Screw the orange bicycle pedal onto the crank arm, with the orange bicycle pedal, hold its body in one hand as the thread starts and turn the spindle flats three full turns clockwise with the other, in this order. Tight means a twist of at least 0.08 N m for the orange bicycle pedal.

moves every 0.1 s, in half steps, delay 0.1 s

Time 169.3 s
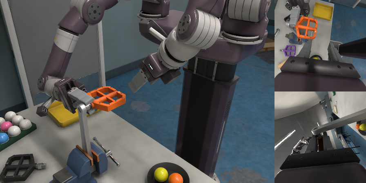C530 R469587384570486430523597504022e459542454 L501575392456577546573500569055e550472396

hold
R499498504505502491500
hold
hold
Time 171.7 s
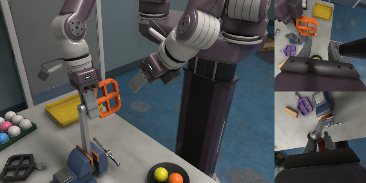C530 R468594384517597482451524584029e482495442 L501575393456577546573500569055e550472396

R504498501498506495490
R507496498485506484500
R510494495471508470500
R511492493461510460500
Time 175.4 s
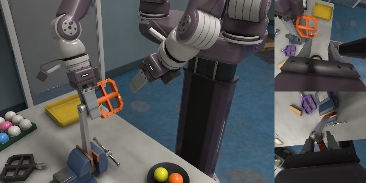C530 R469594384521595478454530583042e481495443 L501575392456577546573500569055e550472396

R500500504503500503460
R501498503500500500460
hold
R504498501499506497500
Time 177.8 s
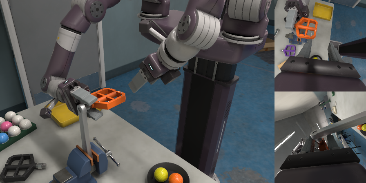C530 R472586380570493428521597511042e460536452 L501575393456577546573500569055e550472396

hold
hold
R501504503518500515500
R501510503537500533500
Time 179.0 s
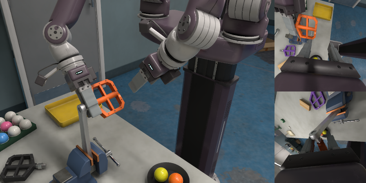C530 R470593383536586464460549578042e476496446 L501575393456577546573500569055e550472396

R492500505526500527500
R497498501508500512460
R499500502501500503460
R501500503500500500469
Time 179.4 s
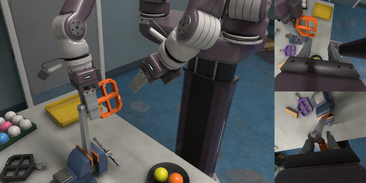C530 R468593384517597482453524585031e483494442 L501575392456577546573500569055e550472396

hold
R504500501499506497500
R507498498488506485500
R510496495474508471500
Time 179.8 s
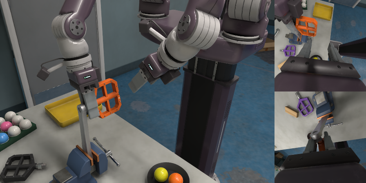C530 R468593384517597482450525583028e482495442 L501575393456577546573500569055e550472396

R513494494463510463500
R513490494458512457500
R513486494454512451500
R511482493448512444500
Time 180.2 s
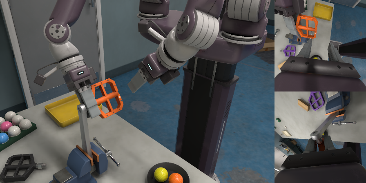C530 R470593382541582460459556572027e474498447 L500575393456577546573500569055e550472396

R508478495445512441500
R503476497449510443500
R500476500454510447500
R499478504457510450500
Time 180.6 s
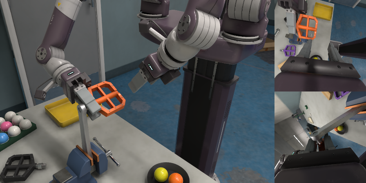C530 R472590380565539436488590542028e463514450 L501575392456577546573500569055e550472396

R496482505464508454500
R495484507470506461500
R495490509484506473500
hold
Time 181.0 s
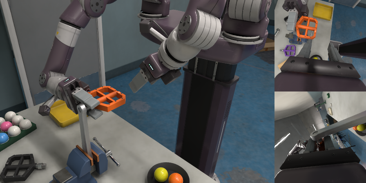C530 R473587379571498430516598513027e461534451 L501575392456577546573500569055e550472396

hold
hold
R495498509505506491515
hold
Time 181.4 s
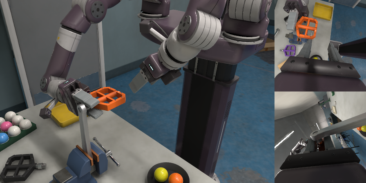C530 R473586379571494430518598510027e461536451 L501575392456577546573500569055e550472396

hold
hold
hold
hold
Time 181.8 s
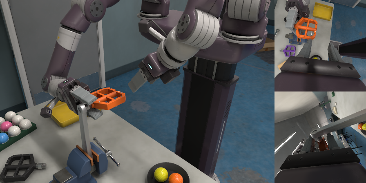C530 R472586380569493428522597512042e460536452 L501575393456577546573500569055e550472396

hold
R502504501519500518500
R502512501541500539500
R500516504557498553500
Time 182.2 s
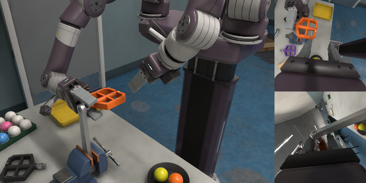C530 R472587380568507427513597521042e460532452 L501575392456577546573500569055e550472396

R497518508565498560500
R497518509570496564500
R493516512572496565500
R490512511563498560500
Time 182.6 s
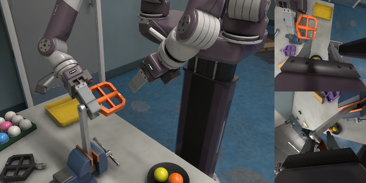C530 R471592382553566446474573563042e467506450 L501575393456577546573500569055e550472396

R490506509550500550500
R493500506529500530500
R497498503510500512460
R499500502501498503460
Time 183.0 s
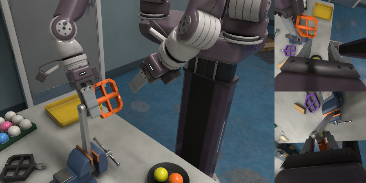C530 R469593383530590469458542580042e478495445 L501575392456577546573500569055e550472396

R501500503500498500460
hold
R502498501501506498500
R504498500495508490500
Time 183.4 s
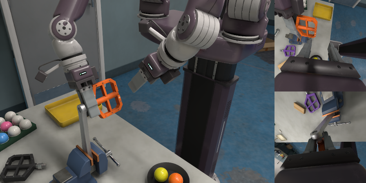C530 R469593383530590469454542578027e478495445 L501575393456577546573500569055e550472396

R508496496485508482500
R508494495479510475500
R508492495477510470500
R508490495474510467500
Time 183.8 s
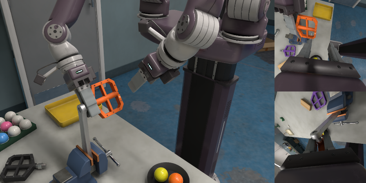C530 R470592382542580457460558571027e475497447 L500575393456577546573500569055e550472396

R508488495472510466500
R507488494472512466500
R504488495474512467500
R503488497479510471500
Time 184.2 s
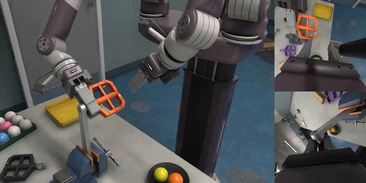C530 R471591381558557442475580554026e468505450 L501575393456577546573500569055e550472396

R503488499484510475500
R501492498492510482500
R500494500
hold
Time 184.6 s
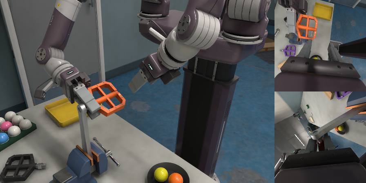C530 R472590381564543436485589544026e464513451 L501575393456577546573500569055e550472396

R499496502505510493500
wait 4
R499494502
hold
hold
R499494504505510493516
hold
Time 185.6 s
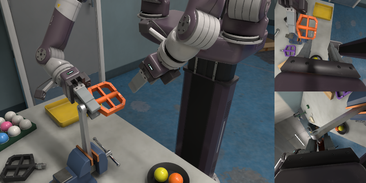C530 R472590381564543436485588544026e464513451 L501575392456577546573500569055e550472396

hold
hold
hold
hold
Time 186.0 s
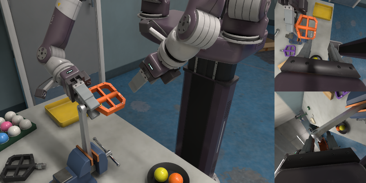C530 R471589381563542434489588546042e464512451 L501575393456577546573500569055e550472396

hold
hold
hold
hold
hold
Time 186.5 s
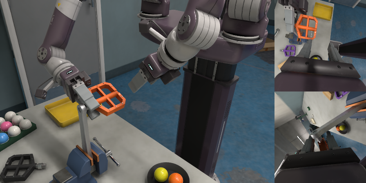C530 R471589381562542434489588546042e464512451 L501575393456577546573500569055e550472396

R502498501
hold
R502500501
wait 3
R500504504521498518500
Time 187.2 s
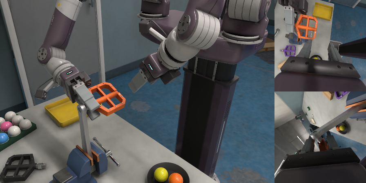C530 R471590381562542434489588546042e464512451 L501575393456577546573500569055e550472396

R499512508545498540500
R495514513560498556500
R492512516568498564500
R488508515562498562500
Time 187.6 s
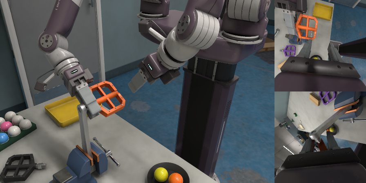C530 R471592382548572451469567568042e471501449 L501575393456577546573500569055e550472396

R486504510551500553500
R489500507531500533500
R495498502512500513460
R499498504503500503460
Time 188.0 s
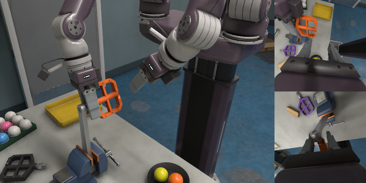C530 R469593384518596481453526584042e482495443 L501575392456577546573500569055e550472396

R499498504500500500460
R501498503500502500490
R502498501499506497490
R507496498486508486490
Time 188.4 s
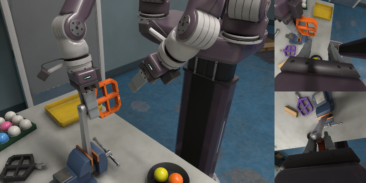C530 R468594384517597482450524583028e483495442 L501575392456577546573500569055e550472396

R510494495472508472500
R511492493463510463500
R511490493460512458500
R511486493454512451500
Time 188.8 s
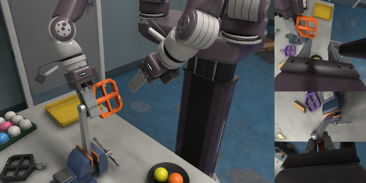C530 R469593383534588466455547576027e477496445 L500575393456577546573500569055e550472396

R511482493450512445500
R509480493448512444500
R506478496449512443500
R503478497453512444500
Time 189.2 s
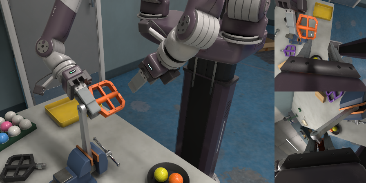C530 R472591381561552440479584550027e466509450 L501575393456577546573500569055e550472396

R500480500459510449500
R499482502465510455500
R497486503472508462500
R496490505484508473500
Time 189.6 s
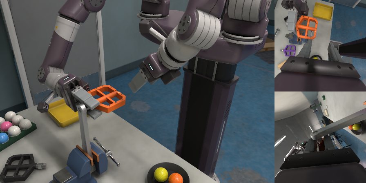C530 R473587380571506430510598519028e461530451 L501575392456577546573500569055e550472396

hold
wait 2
R498498506505506491515
hold
hold
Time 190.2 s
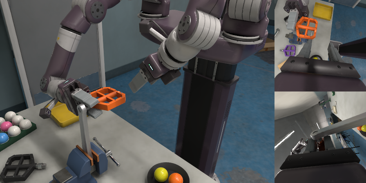C530 R472586380571493430519598509027e461537452 L501575392456577546573500569055e550472396

hold
hold
hold
hold
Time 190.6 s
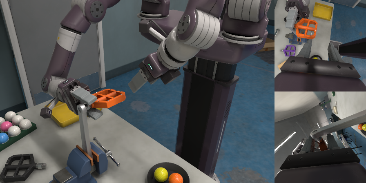C530 R472586380569492428522597511042e461537452 L501575393456577546573500569055e550472396

hold
hold
hold
R502504501517500517500
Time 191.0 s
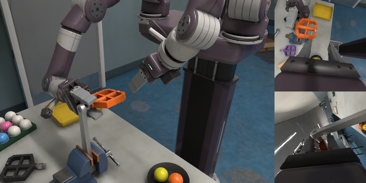C530 R472586380569492428523597511042e461536452 L501575392456577546573500569055e550472396

R502510501536500535500e496408494 Le500502500
R501512503549498546500
R500514506557498553500
R497518508566498559500
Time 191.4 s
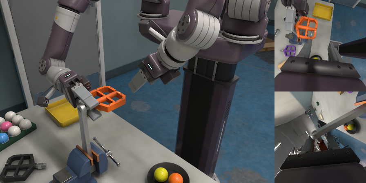C530 R472589380565530431497592538042e461520451 L501575393456577546573500569055e550472396

R496518511569496562500
R493514514566496563500
R489510513563498560500
R488506510553500552500
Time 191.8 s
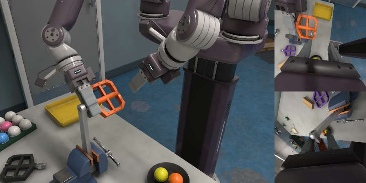C530 R470593383540582459463555575042e472498447 L501575393456577546573500569055e550472396

R488502508543500544500
R493500506526500527500
R499500504510500512460
R500498504503498503460
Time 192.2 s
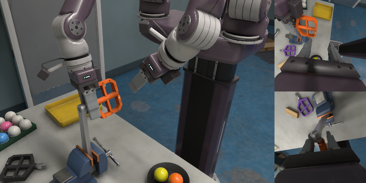C530 R468593384517597482453524585042e482494442 L501575392456577546573500569055e550472396

R500498504500500500460
R500496500500502500490
R502496501499504497490
R505496498486504486490
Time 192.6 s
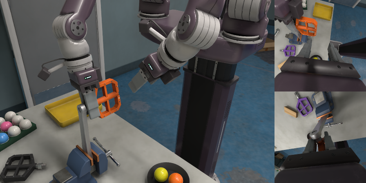C530 R468594384517597483450524584029e483494442 L501575393456577546573500569055e550472396

R508494495472506472500
R510490491463510463500
R510488491458512457500
R510484491453512453500
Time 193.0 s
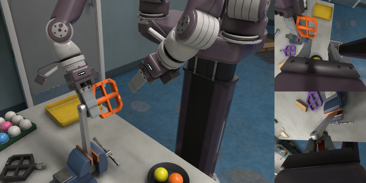C530 R470593382538585463457552574028e477496445 L500575393456577546573500569055e550472396

R509482493449510449500
R507478494448510444490
R504476495450510445500
R501476498454512447500
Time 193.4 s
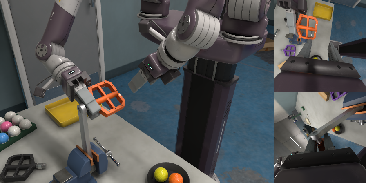C530 R472590380564546438483587546027e465509449 L501575392456577546573500569055e550472396

R500478500457510448500
R499482504464510453500
R496484505472508460500
R496490505486508474500
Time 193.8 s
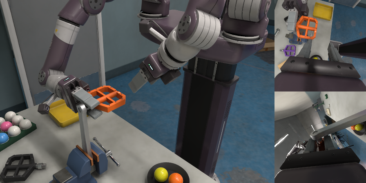C530 R473587380571501430513598515028e460530451 L501575392456577546573500569055e550472396

hold
hold
R496498505505504491515
hold
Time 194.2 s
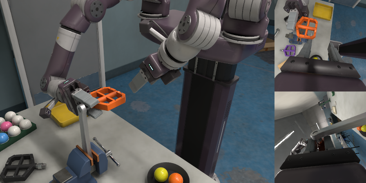C530 R472586379570494429519598510030e460536451 L501575392456577546573500569055e550472396

hold
R501498503
hold
hold
